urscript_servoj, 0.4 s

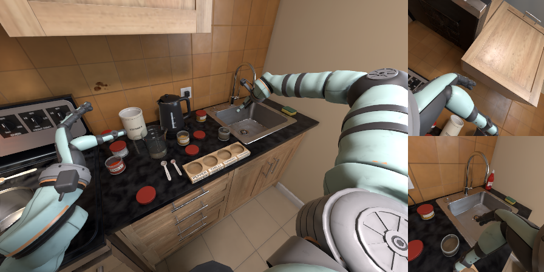R joints 103 91 -117 82 -107 47 -96, 553 -547 236, 41 33 -85, 41 -90 -15, 81, tips 13 -10 103, 18 89 104, 3 90 105. L joints 35 16 -31 136 -1 -67 129, 433 2 402, 53 -85 7, -76 -51 -41, 81, tips 13 10 103, 18 -89 104, 3 -89 105. Torso joints 349. Base. Camera 86 -46 578, 67 -41 -62, -51 -86 2
servoj([1.7959, 1.5969, -2.0394, 1.4303, -1.8654, 0.8118, -1.6725]) # right
rq_move(0) # right
set_thumb([0.013, -0.010, 0.103]) # right
set_index([0.018, 0.089, 0.104]) # right
set_middle([0.003, 0.090, 0.105]) # right
servoj([0.6145, 0.2792, -0.5455, 2.3776, -0.0220, -1.1672, 2.2528]) # left
rq_move(0) # left
set_thumb([0.013, 0.010, 0.103]) # left
set_index([0.018, -0.089, 0.104]) # left
set_middle([0.003, -0.089, 0.105]) # left
set_torso([0.349])
set_base([0.000, 0.000, 0.0000])

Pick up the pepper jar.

servoj([1.5703, 1.3399, -2.0560, 1.2882, -2.1346, 0.6669, -1.2876]) # right
servoj([0.6148, 0.2783, -0.5466, 2.3778, -0.0229, -1.1673, 2.2525]) # left
